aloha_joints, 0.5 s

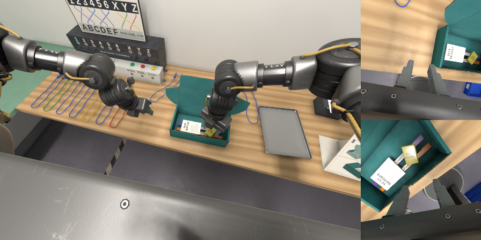R joints 87 6 -111 97 -70 -6 31, 463 -54 144, 0 -1 -100, -50 -86 1, 49. L joints 90 46 -115 124 -49 -29 -24, 476 234 178, 33 -21 -92, -7 -98 20, 30. Torso joints 861. Base. Camera 121 14 742, 52 10 -85, 20 -98 0
[1.565, 0.808, -2.015, 2.168, -0.855, -0.508, -0.423, 0.27, 1.515, 0.103, -1.929, 1.695, -1.222, -0.101, 0.543, 0.44, 0.861, 0.000, 0.000, 0.000]

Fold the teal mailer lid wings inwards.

[1.562, 0.879, -1.983, 1.918, -0.617, -0.130, -1.272, 0.36, 1.593, 0.421, -1.970, 1.899, -1.070, -0.222, -0.020, 0.34, 0.858, 0.000, 0.000, 0.000]
